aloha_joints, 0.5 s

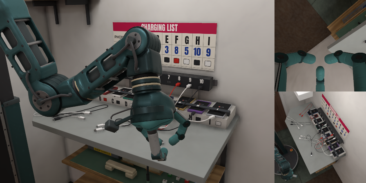R joints -16 18 109 -26 -111 -100, 488 113 175, 13 32 -94, -32 91 27, 22, tips 0 -20 136, 17 10 137, -17 10 136. Torso joints 816. Base. Camera 711 -348 491, -51 80 -33, 85 53 -3
[-0.284, 0.306, 1.895, -0.453, -1.945, -1.737, 0.15, 0.000, -0.020, 0.136, 0.017, 0.010, 0.137, -0.017, 0.010, 0.136, 0.816, 0.000, 0.000, 0.000]

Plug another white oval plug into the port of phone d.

[-0.287, 0.307, 1.895, -0.455, -1.948, -1.735, 0.15, 0.000, -0.020, 0.136, 0.016, 0.010, 0.136, -0.016, 0.010, 0.136, 0.816, 0.000, 0.000, 0.163]
